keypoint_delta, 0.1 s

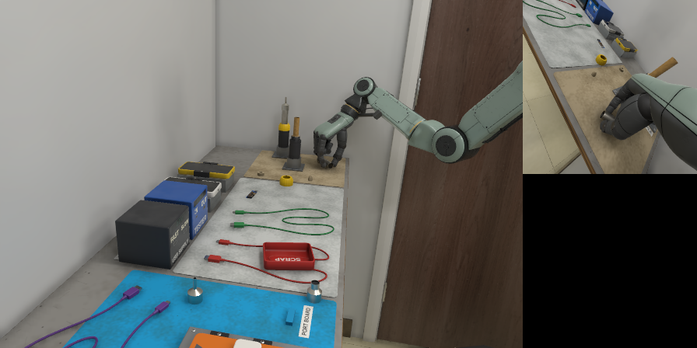R 238 437 1315, 0 100 0, -95 0 -31, 8, tips 20 37 149, 21 75 150, 8 52 86, -13 49 76. Camera 461, 1 35 94, 100 -4 0

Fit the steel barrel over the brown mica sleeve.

R497491503496500499504500503t500502499i500498500m500500500r500500500
